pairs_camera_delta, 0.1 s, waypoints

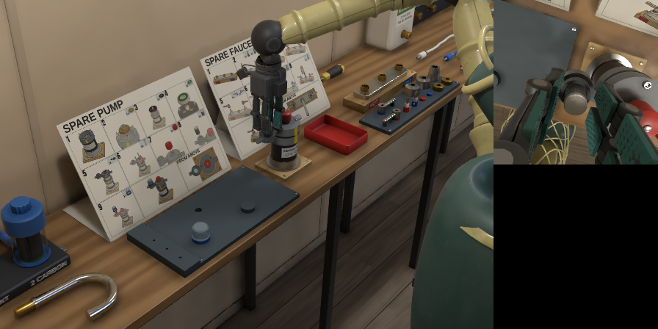R 53 -110 1755, 0 83 56, 67 -41 62, 35. Camera 1910, 0 -83 -55

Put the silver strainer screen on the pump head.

position x=+0 y=+0 z=-1 rotation rx=+0.1 ry=-0.2 rz=+0.2 grip=+19
